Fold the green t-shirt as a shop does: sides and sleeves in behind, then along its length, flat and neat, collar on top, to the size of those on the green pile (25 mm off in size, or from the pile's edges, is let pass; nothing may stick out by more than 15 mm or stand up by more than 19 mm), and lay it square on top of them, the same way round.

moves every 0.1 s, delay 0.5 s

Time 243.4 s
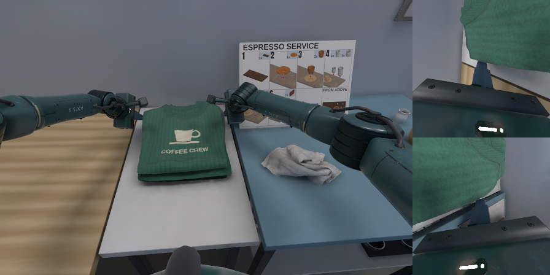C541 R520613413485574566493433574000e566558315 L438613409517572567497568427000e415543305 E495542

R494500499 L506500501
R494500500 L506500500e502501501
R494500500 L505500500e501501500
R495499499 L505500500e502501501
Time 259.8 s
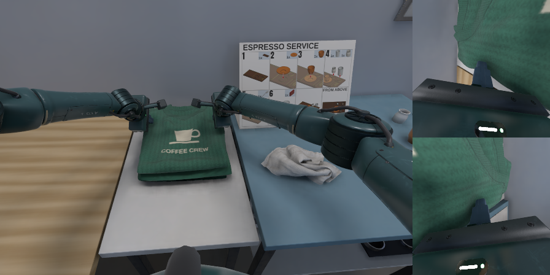C541 R509611408487575565493434575000e563556315 L448611403507576565499565424000e416537305 E495542

R509487499 L493487499
R505492500 L496492499
R501498500499500500500
R500501500
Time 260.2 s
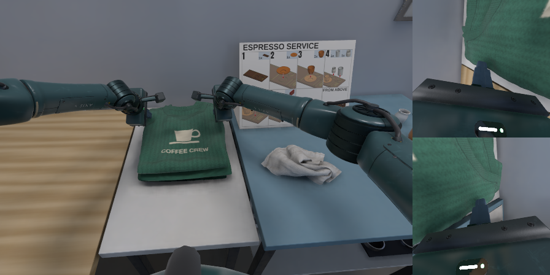C541 R510606408487575565492434575000e564554316 L447606403507576565499565424000e414534304 E495542

hold
L499500499500501500500
R501499498 L494499496503505501500
R501498497 L490498493506508502500e478500489
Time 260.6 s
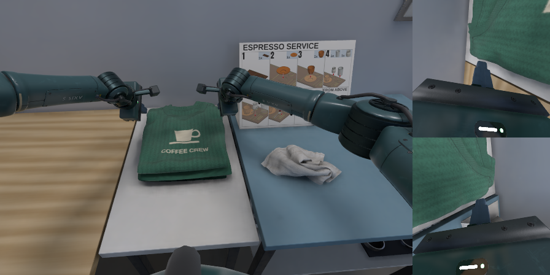C541 R513600408487575565493434575000e568552316 L445601402507576565499565424000e411531303 E495542

R501497496 L488498491507509503500e476504489
R501497496501500500500 L488498490507510503500e477502488
R502497496 L489498490507510503500e479501488
R502497495 L489498491507510504500
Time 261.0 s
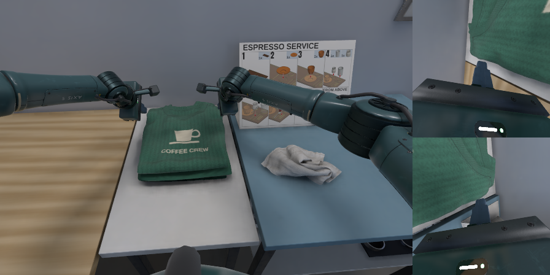C541 R513601407487576564493435576000e569552316 L444600402508575565498566425000e409531302 E495542

R502497495 L489498491506510503500
R502497496 L488498491506510503500
R501497496500500501500 L488498490507509503500
R501497496 L488498490507510503500
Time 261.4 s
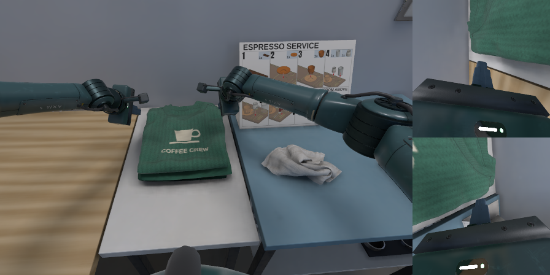C541 R514599406487575564493434575000e571551315 L440600399514569571486572432000e401531298 E495542

R502498495 L490501487508513502500
R502498495 L491503484509515501500
R502498495 L492504482508516500500
R502498495 L492503482508516500500
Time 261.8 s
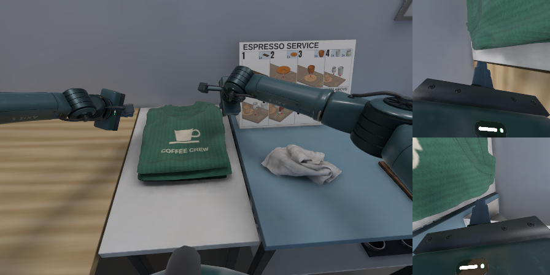C541 R515598404487575565493434575000e573550315 L435598395521563575473577443000e393531293 E495542

R503498495 L492504482509516500500e492501492
R502498494 L492505482509516500500e491507491
R501498494 L492505482508516500500e491509490
R502498495 L493504483508516500500e494508493
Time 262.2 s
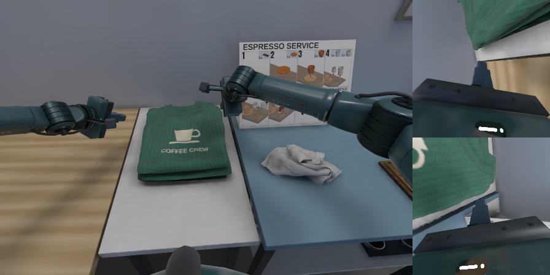C541 R515597401486575565493434575000e576550314 L429599388536553577460583461000e385531285 E495542

R502498496 L495504483508515499500
R502499496 L497504484508513498500
R502499495 L498504485507512497500
R501499495 L498503485507512497500
